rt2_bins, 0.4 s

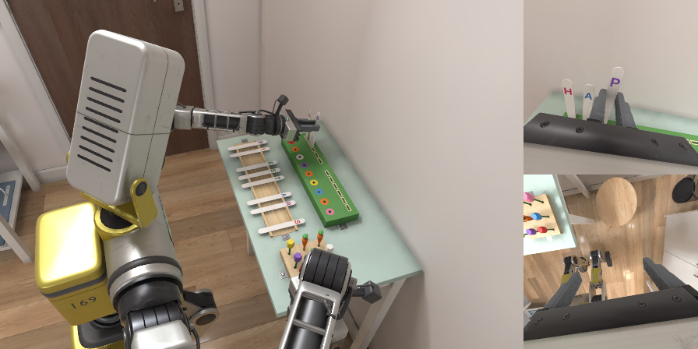R 298 -286 261, 0 0 -100, 0 -100 0, 110. L 647 358 147, 97 -7 -25, -8 -100 1, 17. Base. Camera 114 -502 947, 26 64 -72, 93 -37 1

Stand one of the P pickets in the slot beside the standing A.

0 128 128 128 128 128 128 0 132 131 120 128 118 129 255 128 128 128
